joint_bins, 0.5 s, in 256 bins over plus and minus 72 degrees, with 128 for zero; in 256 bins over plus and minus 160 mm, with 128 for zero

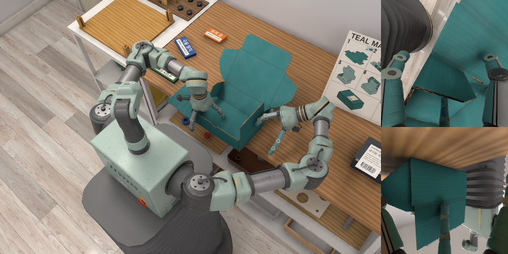R joints 76 38 -82 68 -75 120 -20, 457 -141 82, -59 71 -39, -79 -40 46, 142, tips 0 -113 125, 97 56 127, -9 6 146. L joints 81 31 -85 124 -138 116 115, 395 96 12, 5 0 -100, 49 87 2, 142, tips 0 83 146, 71 -41 147, -71 -41 147. Torso joints 313. Base. Camera -248 -616 1346, 35 45 -83, 67 -74 -12

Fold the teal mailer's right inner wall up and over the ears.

119 138 138 145 143 113 144 248 128 131 129 128 128 128 131 126 128 128 128 128 128 128 128 128 239 128 127 129 128 127 128 128 128 128 128 128 128 128
